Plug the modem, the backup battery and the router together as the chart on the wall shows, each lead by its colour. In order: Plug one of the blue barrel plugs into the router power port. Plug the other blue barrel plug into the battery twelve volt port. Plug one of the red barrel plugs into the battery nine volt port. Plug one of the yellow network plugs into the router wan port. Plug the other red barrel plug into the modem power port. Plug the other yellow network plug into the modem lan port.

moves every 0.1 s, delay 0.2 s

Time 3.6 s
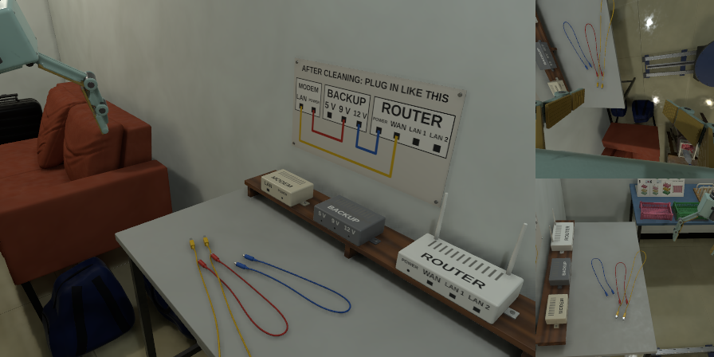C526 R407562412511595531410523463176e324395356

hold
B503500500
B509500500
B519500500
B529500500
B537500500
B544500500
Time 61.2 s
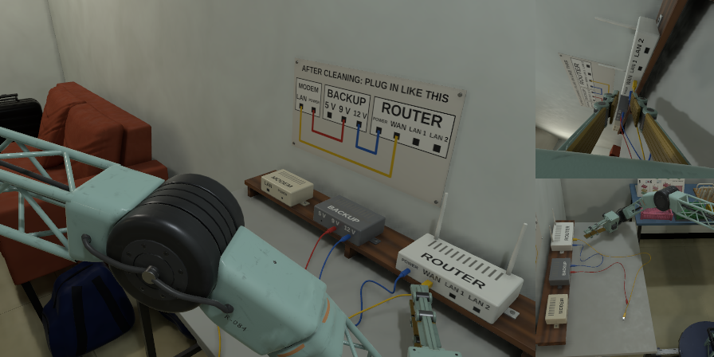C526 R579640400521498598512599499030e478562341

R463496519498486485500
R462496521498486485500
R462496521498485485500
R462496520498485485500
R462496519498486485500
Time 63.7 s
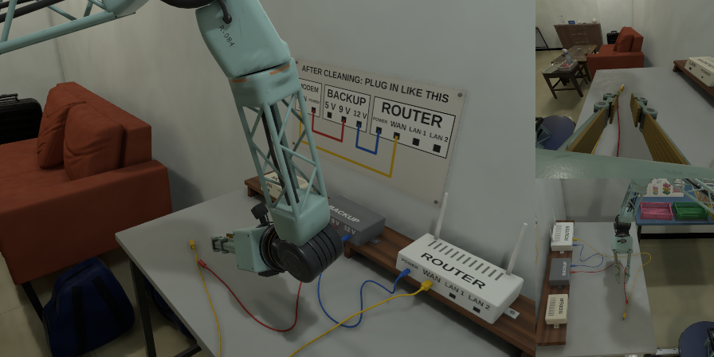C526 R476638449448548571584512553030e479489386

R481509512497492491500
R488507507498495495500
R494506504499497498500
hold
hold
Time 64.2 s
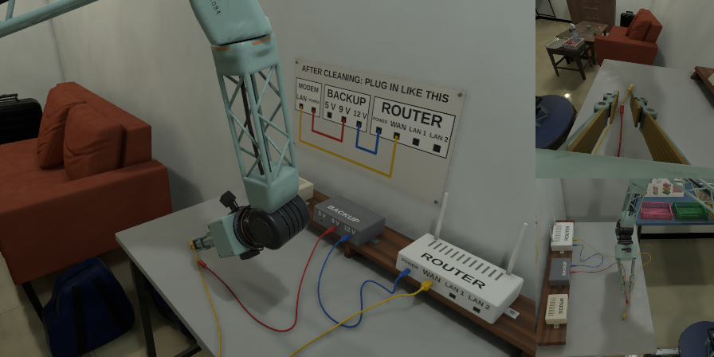C526 R465642455448558563577500563030e475480398

hold
hold
hold
R501504500500500500490
R503510499
R505517497
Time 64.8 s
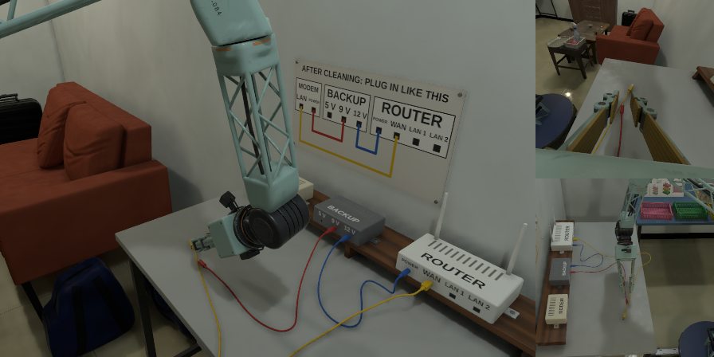C526 R465643455448559562577500564030e475480399

R506521495
R507522495500500499500
R505521496
R504516498
R502512499
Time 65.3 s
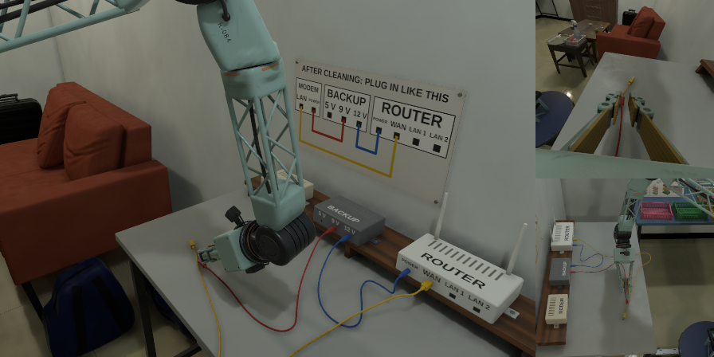C526 R467652453447558562576500565020e478489398

R500509500
R499507501499500499500
R497505503
R495503504
R493501504
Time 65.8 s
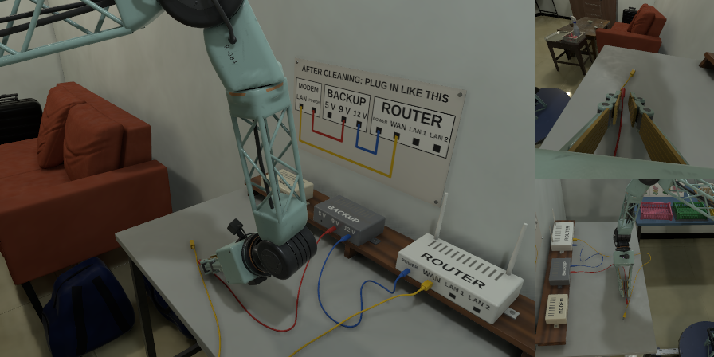C526 R468658453448558562576500565020e480495398

R492500504
R492500505
R493500505
R496500504
R497500503
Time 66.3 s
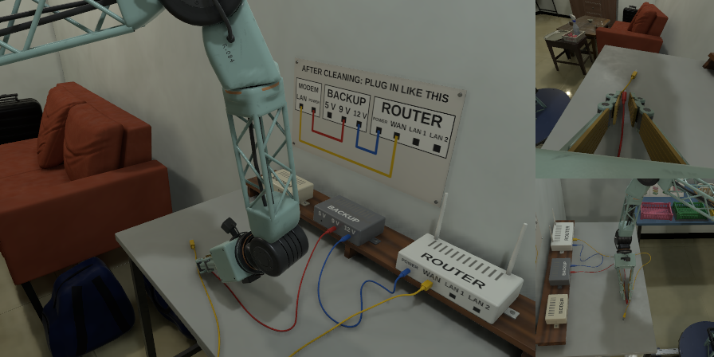C526 R464659455448559562576500565020e480495400

R498500502
hold
R500500500500500500480
hold
hold
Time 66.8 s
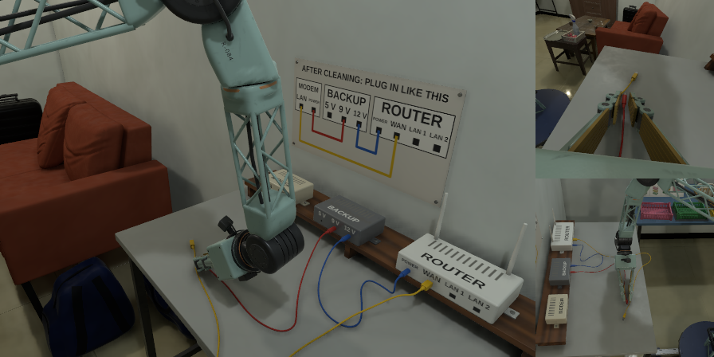C526 R463659457448559562576500565020e480494401

hold
hold
hold
R500497500
R500494500500501500500
R501489501500504500500
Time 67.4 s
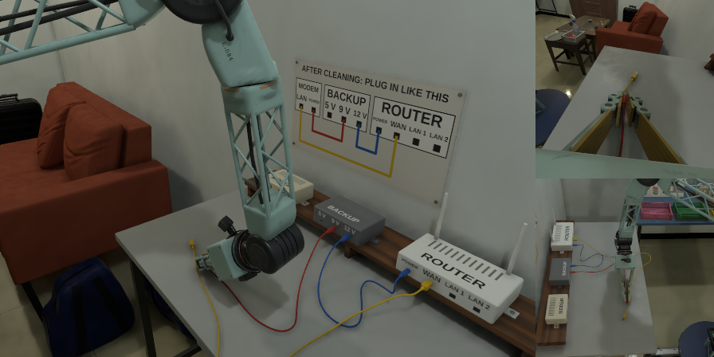C526 R463659457448559562576500565010e480494401

R502485502500507500500
R504482504500510500500
R506481508500513500500
R508482512501516500500
R510485514501517500500
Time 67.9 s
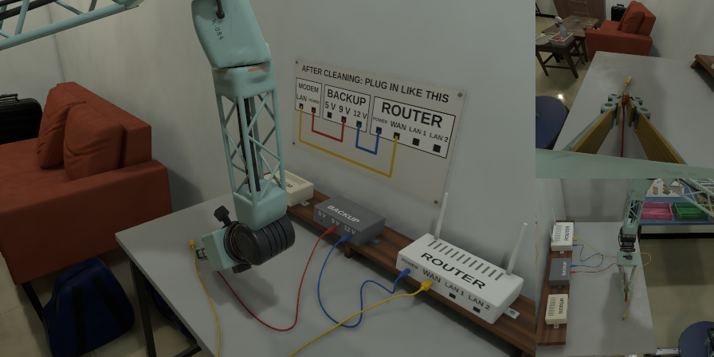C526 R464652458456560567584500554010e478487399

R513487516501518500500
R513488517501518500500
R513488518501518500500
R514488518501518500500
R513489518501518500500
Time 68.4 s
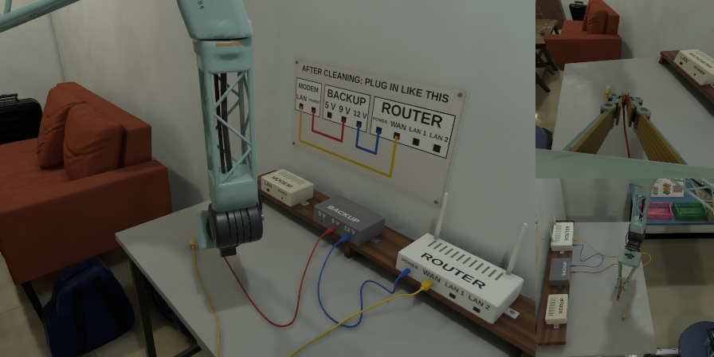C526 R470644467480560578597500525010e474477399

R513490518501518499500
R514491519501518499500
R514494520501518499500
R514498520500518499500
R514499520500519499500
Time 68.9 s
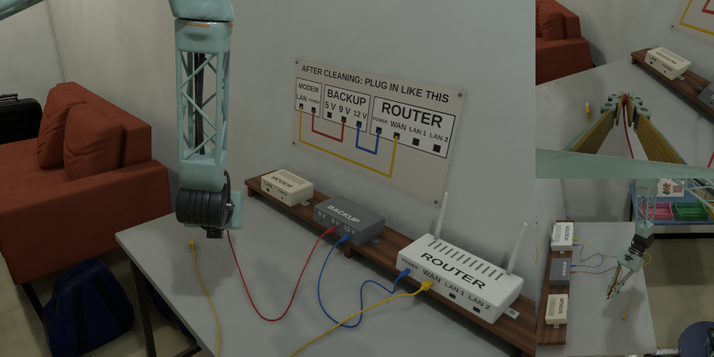C526 R478638477507559580600500491010e470470408

R515501520500519499500
R516502520500519499500
R515502521500519499500
R514502521500519498500
R515502521499519498500
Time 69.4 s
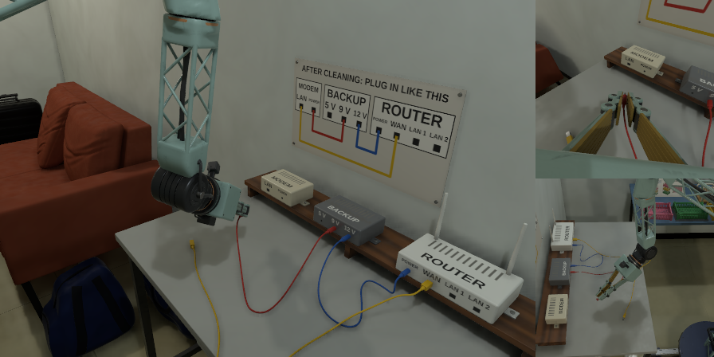C526 R486638488532559574591501459010e466470426

R515503521499519499500
R515503521499518499500
R517504520499517498500
R517504520499515498500
R517504519499512499500
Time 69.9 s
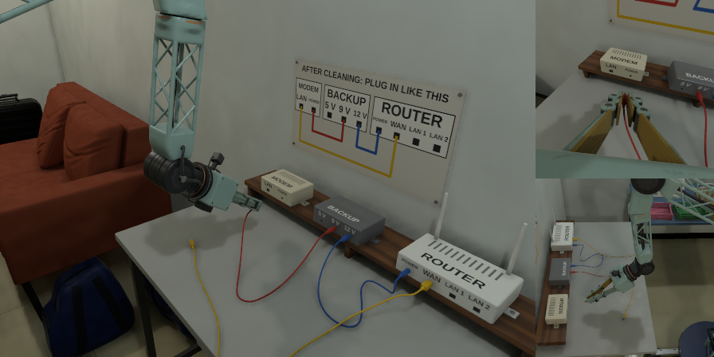C526 R494640499554559560574501433010e458472450

R515503515499508499500
R513502511499505499500
R508501508
R505500506
hold
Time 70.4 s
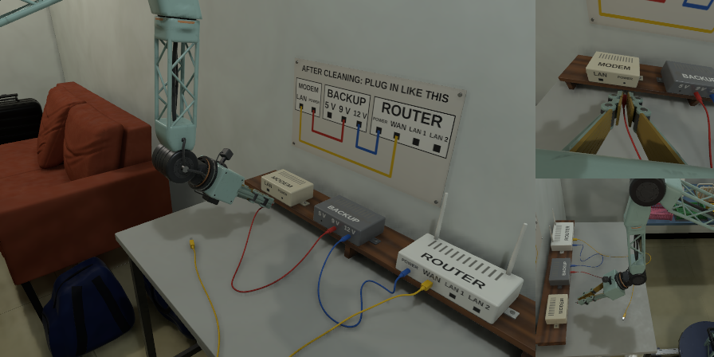C526 R502641507563559551563500422010e450473464

hold
hold
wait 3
R501500500
hold
hold
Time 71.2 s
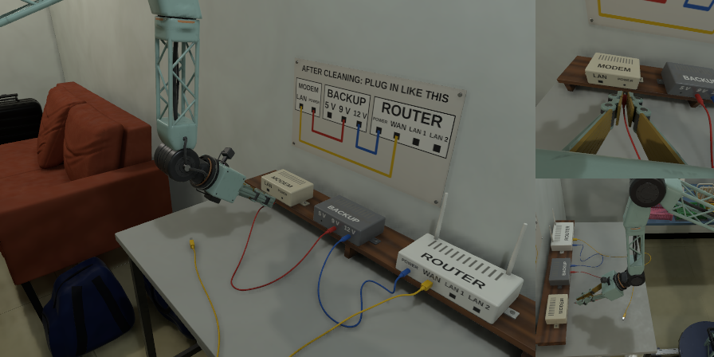C526 R503641508563559550563499422010e450474465

hold
R502500502
R504500505501500500500
R507500508
R509500510
R509500510
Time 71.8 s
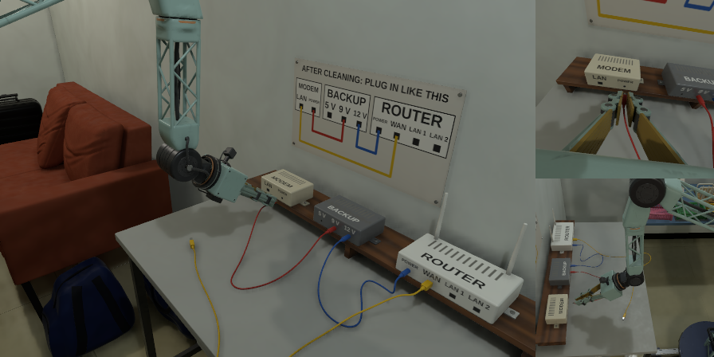C526 R504641509563559551563500422010e450474465

R508500508
R508499506501500499500
R507499505
R507499505
R508499505
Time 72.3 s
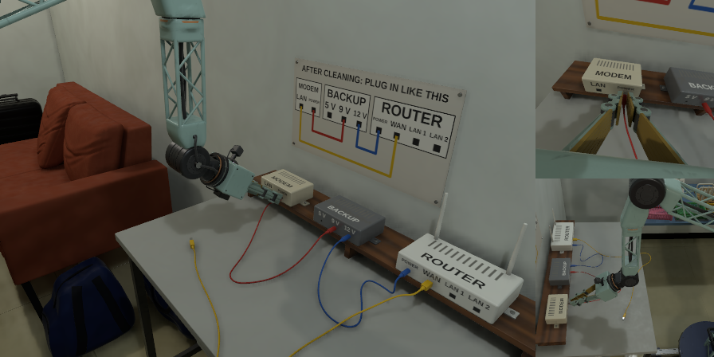C526 R508641513563558551563500422010e449474467

R508499505
R508500506
R505500504
hold
hold
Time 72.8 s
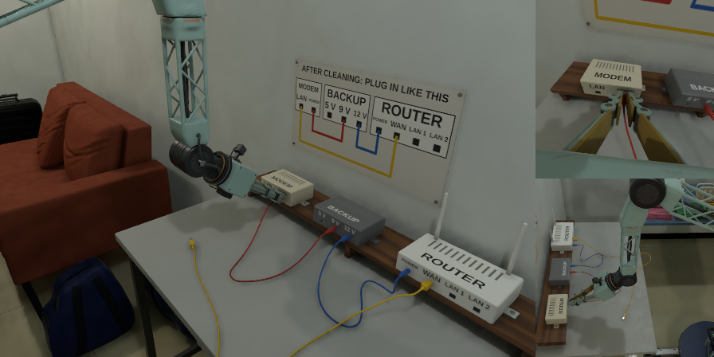C526 R510641515563559551563501422010e449474466

R503500502
R500500500
R499500499
R498500498500500500500
hold
hold
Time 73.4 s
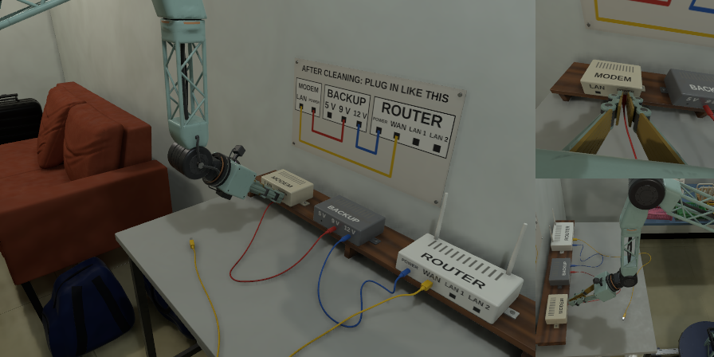C526 R510641514564557551563500422011e450475467

R499500499500500500515
R500500500
hold
R500500500
hold
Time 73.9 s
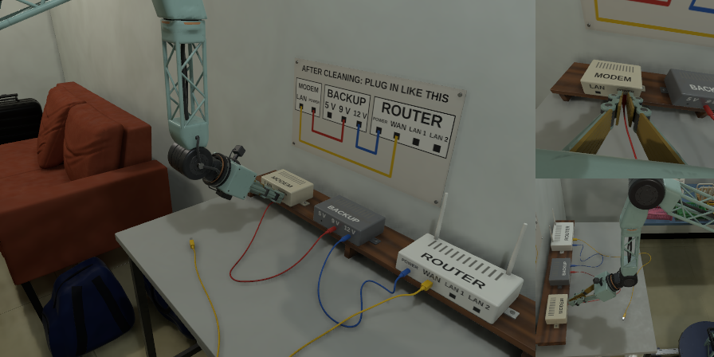C526 R510641514563557552563501422015e450475467

hold
R497498498500500500504
R494496495
R489493492500499500500
R485491489500497500500
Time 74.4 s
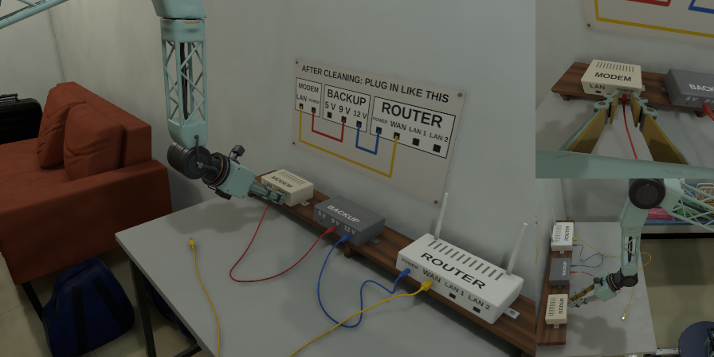C526 R509641514563558551563501422030e450475466

R481491485500494500500
R477493482500491500500
R475496482500487500500
R475498483500483501500
R476500482501481501500
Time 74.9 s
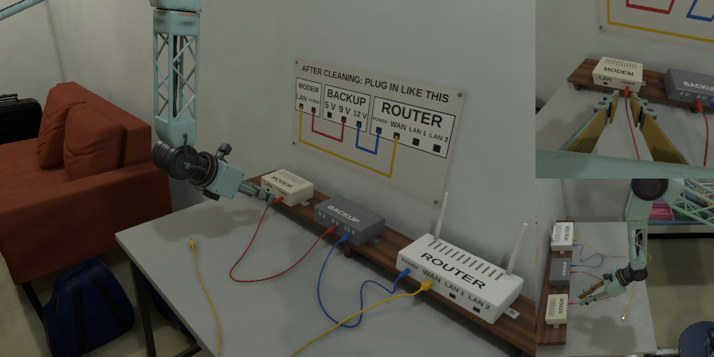C526 R499637506558558557570499429030e451470460

R475500482501481501500
R474500482501481501500
R474500482501480502500
R475501481501480502500
R475501481501480502500
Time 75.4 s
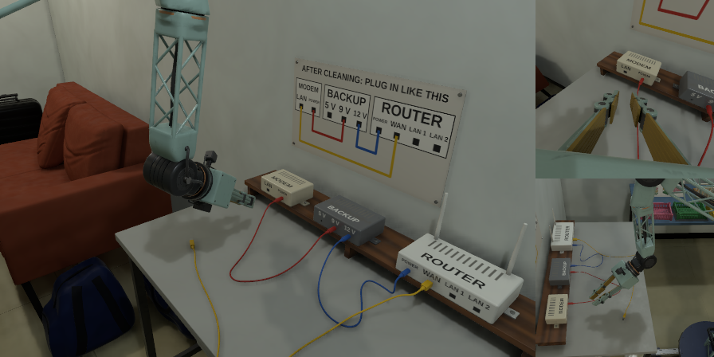C526 R485636496538559571589498454030e460469441

R474502482501480502500
R474503482501480501500
R474503482500480501500
R475503481500481502500
R475503481500481502500
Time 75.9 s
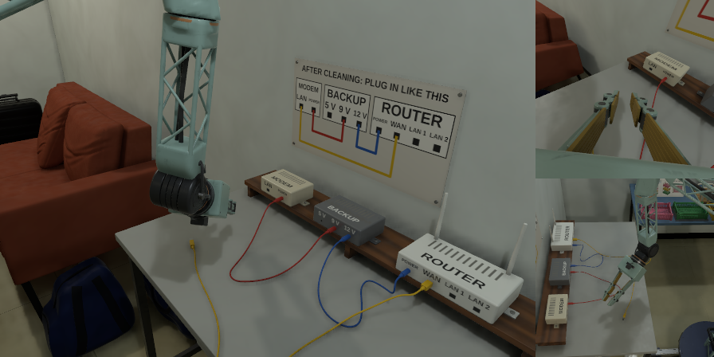C526 R471637487512558580599498486030e467470422

R475504482500481502500
R476505484500482501500
R479507486500483501500
R483508490499485501500
R487508494499489501500
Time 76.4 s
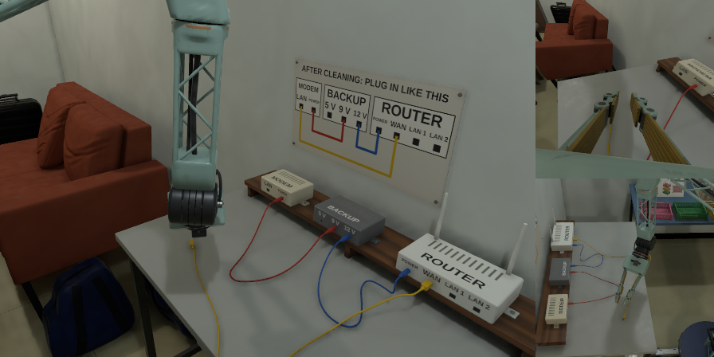C526 R458639477486558580598499518030e470471410

R492507498499493501500
R497506500499496501500
hold
R500501500500499500500
hold
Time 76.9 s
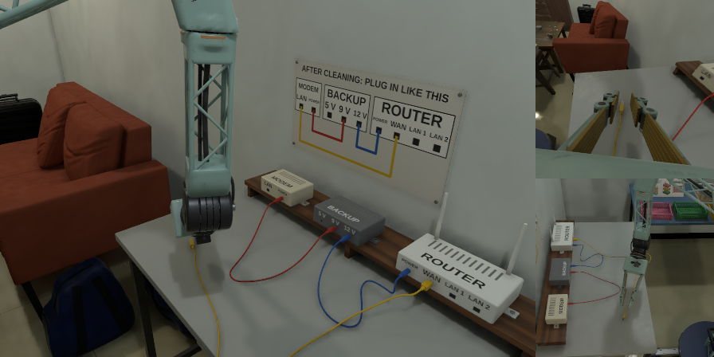C526 R453642475474559576595500532030e472475409

hold
hold
R499505501
R499510501
R499517502500501500500
R498523502500502500500
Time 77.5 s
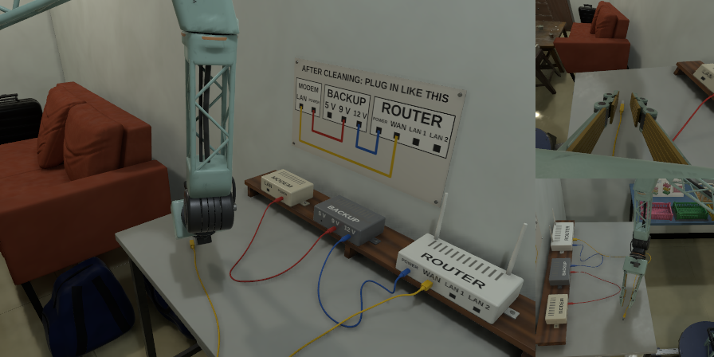C526 R453643475473559576594500533030e472476410

R498525503500502500500
R498523502500502500500
R499517502
R500512502
R499508501499501499500
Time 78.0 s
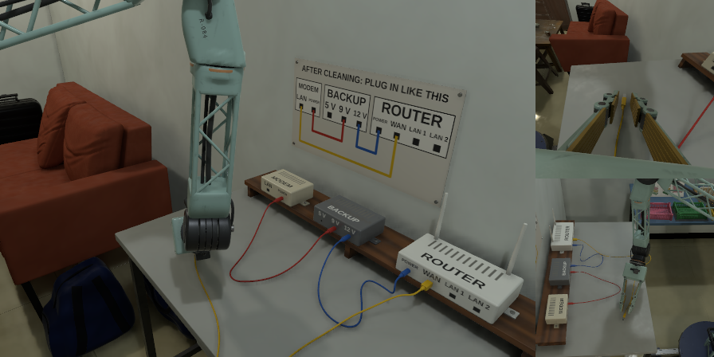C526 R452655476475558577595500531030e476488411

R499505501
hold
hold
hold
R500500500500500500470
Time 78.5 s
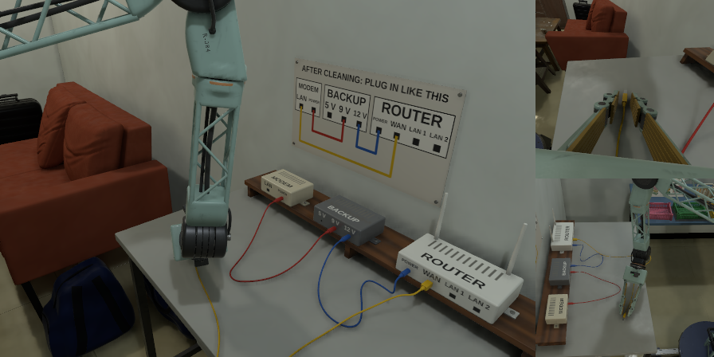C526 R451659477476559577595500530030e477492413

hold
hold
hold
hold
hold
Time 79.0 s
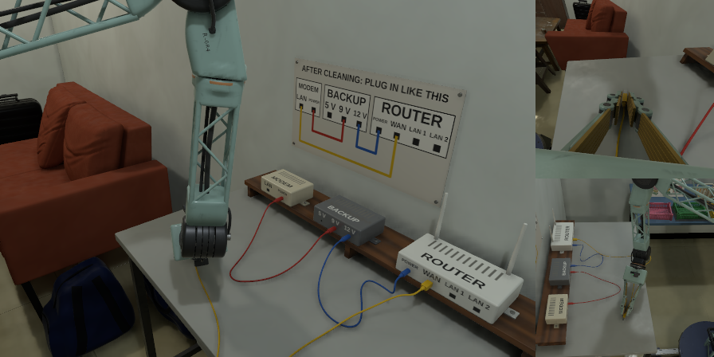C526 R451659477476559577595500530012e477491413

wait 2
R500497500
R500494500500500499500
R500490500499502497500
R501487500498504494500
R502484502497505491500
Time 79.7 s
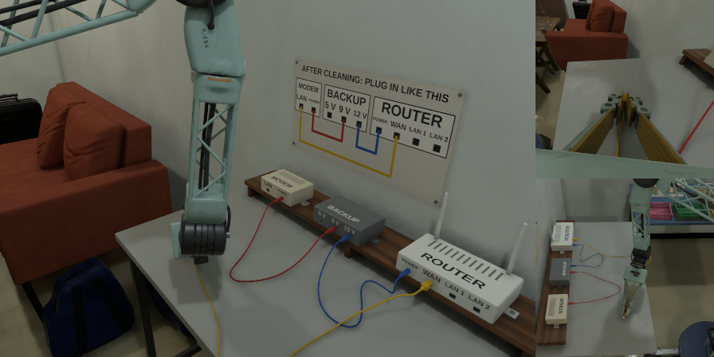C526 R451657477477559577596499529011e477490412

R503484505496506489500
R505486508495508487500
R506488511495509486500
R508490512495509485500
R509492513495509485500
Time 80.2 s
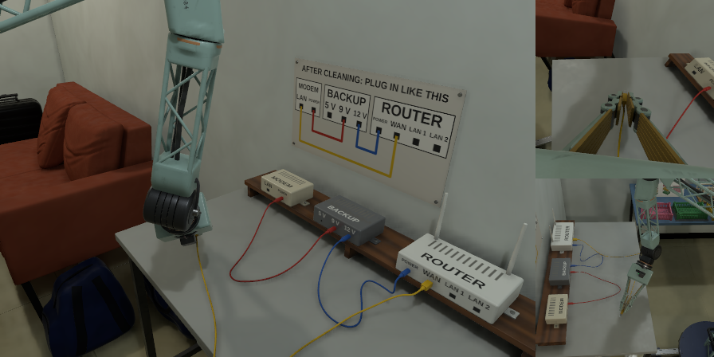C526 R453649479499567575596481518011e471477419

R509492514496509485500
R509492515496510484500
R509492515495510484500
R509492515495510484500
R510492515495510483500
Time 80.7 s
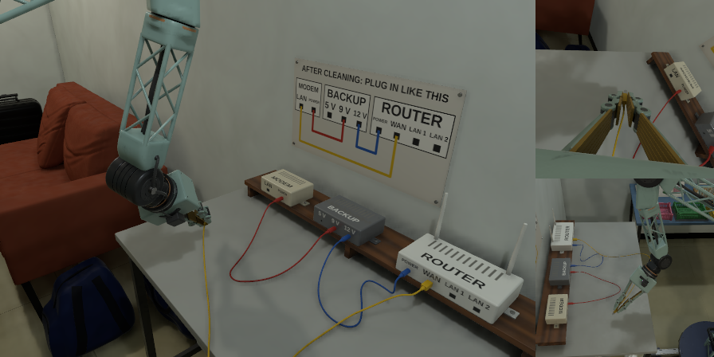C526 R458644487528569567590457506011e463472439

R510493515495511483500
R510494515495511483500
R510495516495511483500
R509498516495512482500
R509499517495512482500
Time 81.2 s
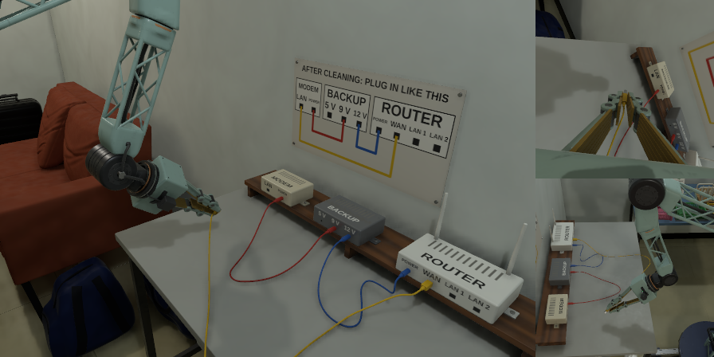C526 R463640494556562555575434499011e450475467

R510501517495512482500
R510501517495511482500
R509502517495512483500
R509501518495512483500
R509501517495511483500
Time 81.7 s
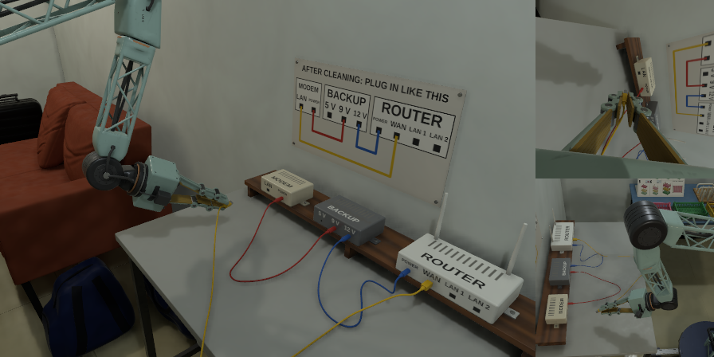C526 R469640503580546539552415494011e431488497

R509501517495511483500
R508502518496511483500
R508503518496510484500
R510505517496509485500
R512508517496508486500
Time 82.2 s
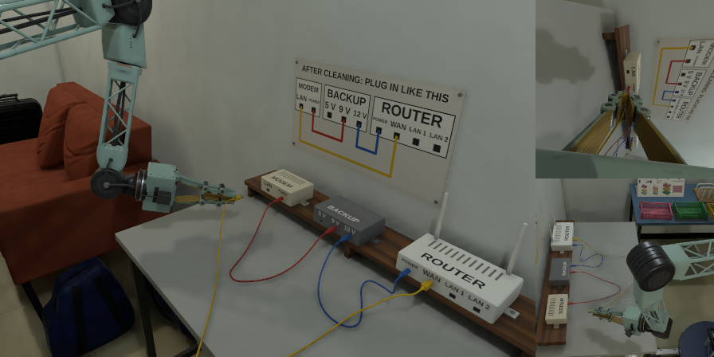C526 R474640511595523520524403495011e411505518

R513511516497507488500
R513511515498505491500
R513509513499502495500
R511506511500500497500
R508504507
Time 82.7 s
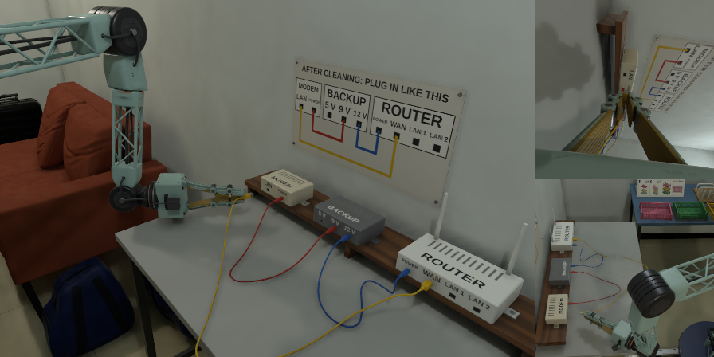C526 R481645519600502504502400500011e403525526

R505502505
hold
hold
R500500501
hold
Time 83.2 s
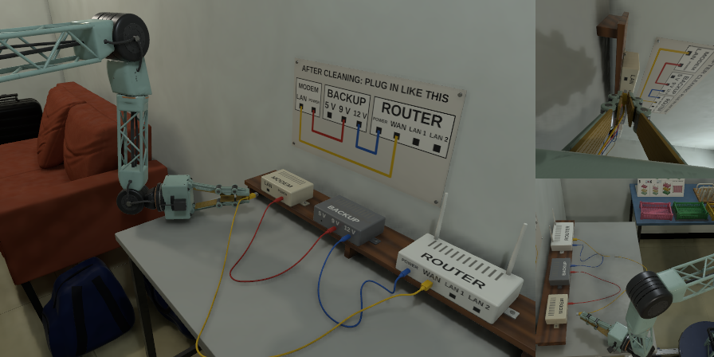C526 R484646522600500505500400500011e404528526

hold
hold
hold
R503500502
R506500505
R510501509
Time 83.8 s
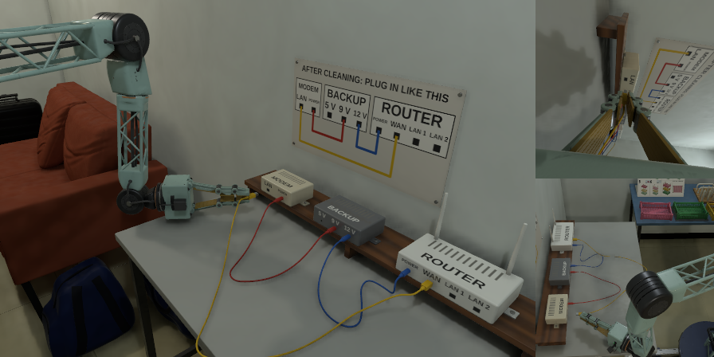C526 R484646522600500505500400500011e404528526

R512502511
R514501512
R513501511
R511501509
R509500507
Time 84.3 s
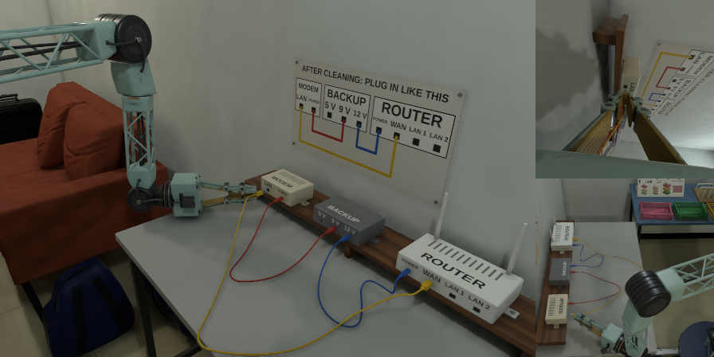C526 R490646528600499504499400500011e406529525

R508499506
R507500505
R508500506
R508500506
R508500506
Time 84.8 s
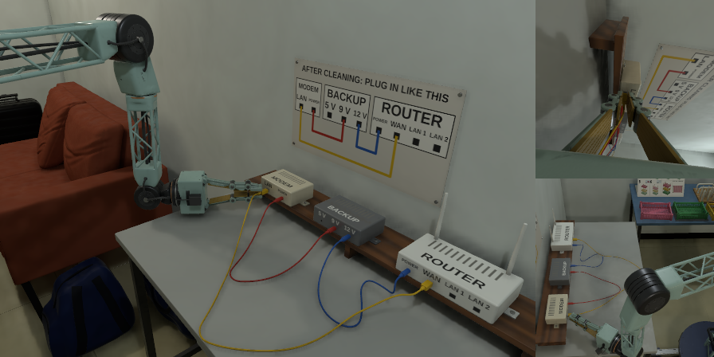C526 R494647531600500504500400500011e408529524

R506500505
hold
hold
R504500502
R501500500
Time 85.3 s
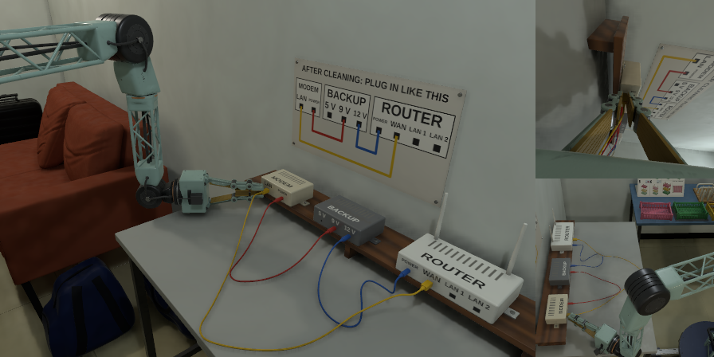C526 R495647532600500503500400500011e408529524

R499500499
R498500499
R498500499
hold
hold
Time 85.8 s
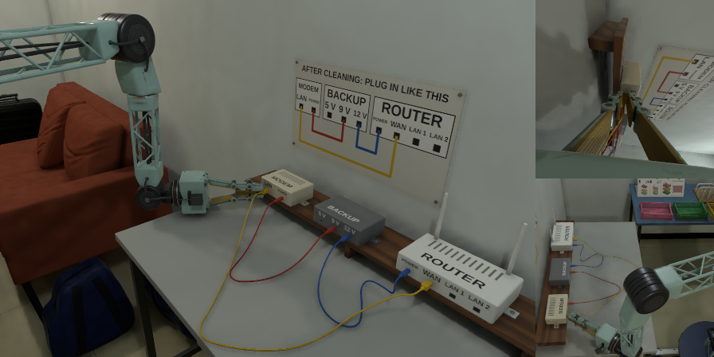C526 R495647532600500505500400500011e409529523

R499500500500500499519
R500500500
hold
hold
hold
hold
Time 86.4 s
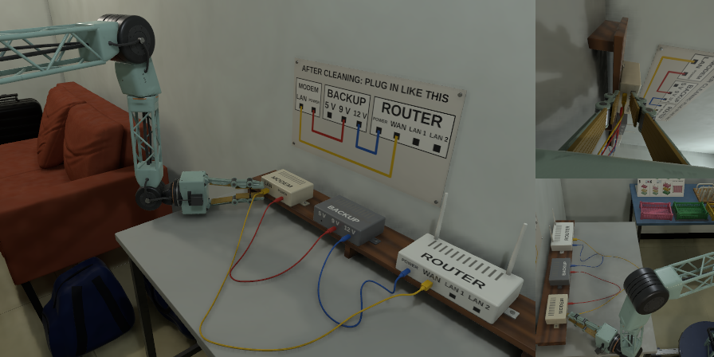C526 R495647532600499505499400500030e409529523

R496500500
R491500500
R485499498500500501500
R480496496501501502530
R474491494504501503500
R471485492506501504500
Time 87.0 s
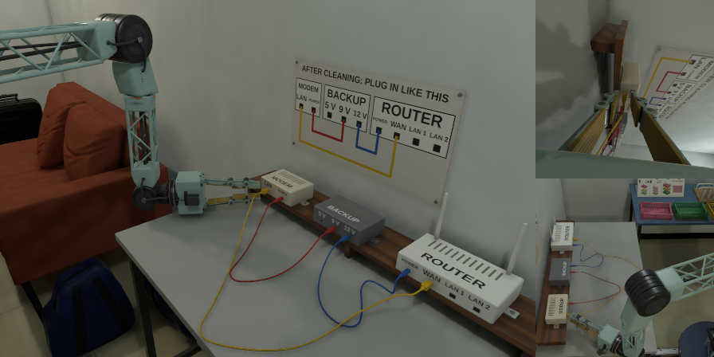C526 R491647531600500506500400500030e406529525

R471478489508501507500
R473474488510501508500
R476474488511502508500
R481478490509502507500
R488484493506502505500
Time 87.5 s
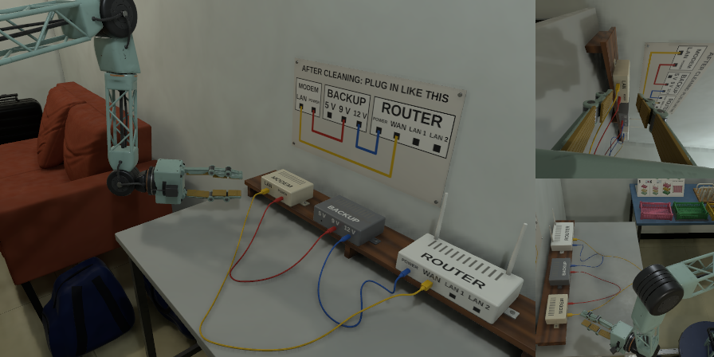C526 R476637526599510508511401487060e397511528

R492489496504502503500
R496495498502502502500
hold
R501500500
hold
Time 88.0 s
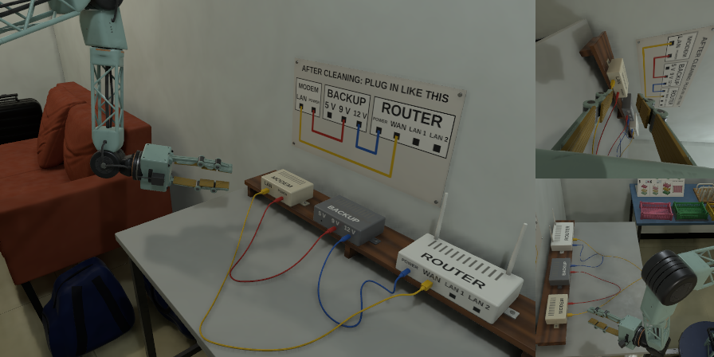C526 R469629522598519508520405476060e392496527

hold
hold
hold
hold
hold
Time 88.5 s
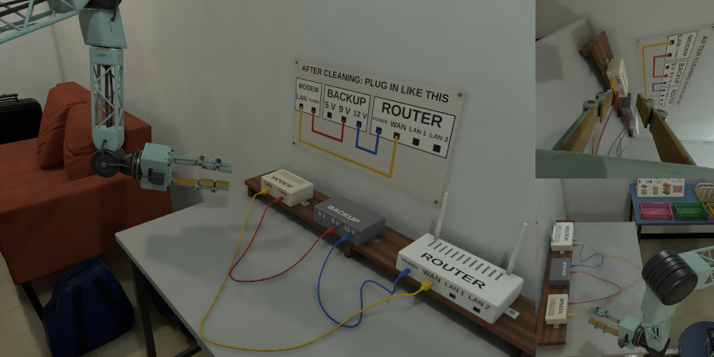C526 R469629522598518507520405476060e392496527

hold
hold
hold
hold
hold
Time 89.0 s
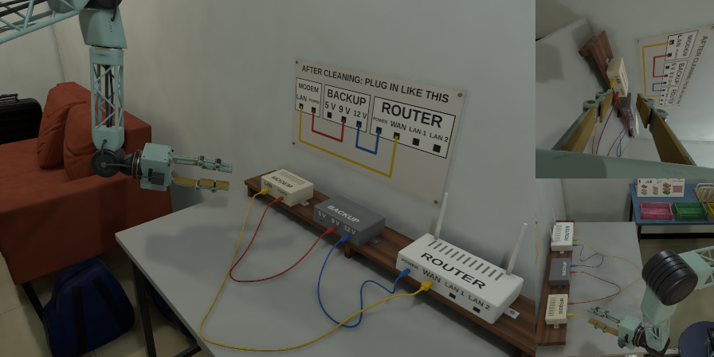C526 R469629522598518507520405476060e392496527

done
